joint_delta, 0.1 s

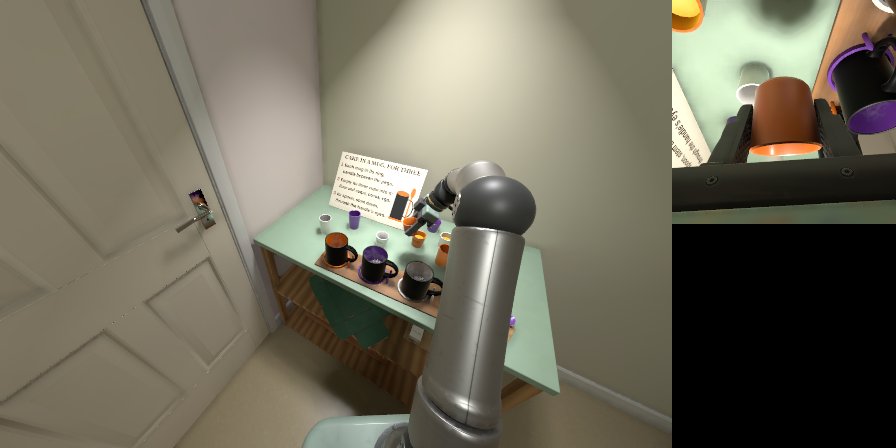R joints 19 37 -5 79 32 69 -105, 628 -135 157, 16 42 -90, -93 36 0, 51. Torso joints 424. Camera 19 147 667, 78 -2 -63, -3 -100 0

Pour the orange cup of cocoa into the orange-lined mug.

R438476501513450494540490
